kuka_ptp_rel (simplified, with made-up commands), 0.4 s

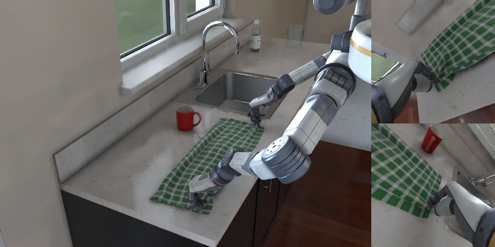R joints 19 73 -56 109 24 -37 59, 396 -299 940, 0 0 -100, 100 3 0, 0, tips 14 40 125, 21 51 126, 6 53 126, -13 47 122, -28 49 109. L joints 22 77 -66 115 15 -39 74, 369 296 938, 0 1 -100, -100 -1 0, 0, tips 16 -45 124, 17 -56 125, 4 -51 125, -12 -48 122, -28 -50 109. Torso joints 747. Camera -48 1151 1749, 43 -77 -48, -88 -47 -2

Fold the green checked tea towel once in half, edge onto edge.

R: PTP_REL {A1 -0.31, A2 -0.52, A3 -0.09, A4 -0.59, A5 -0.67, A6 0.29, A7 0.25}
R: GRIP(15.7)
R: SET_thumb({thumb_x -5.2, thumb_y -50.7, thumb_z 22.1})
R: SET_index({index_x 3.6, index_y 38.3, index_z 12.4})
R: SET_middle({middle_x -1.5, middle_y 22.9, middle_z 6.0})
R: SET_ring({ring_x 0.0, ring_y 14.3, ring_z 0.4})
R: SET_little({little_x -0.9, little_y 16.3, little_z 0.6})
L: PTP_REL {A1 -0.44, A2 -0.46, A3 -0.10, A4 -0.68, A5 -0.83, A6 0.38, A7 0.46}
L: GRIP(15.3)
L: SET_thumb({thumb_x -5.4, thumb_y 50.5, thumb_z 21.1})
L: SET_index({index_x 0.6, index_y -27.9, index_z 9.1})
L: SET_middle({middle_x -0.5, middle_y -23.0, middle_z 5.5})
L: SET_ring({ring_x 0.0, ring_y -14.1, ring_z 0.1})
L: SET_little({little_x -0.2, little_y -14.9, little_z 0.2})
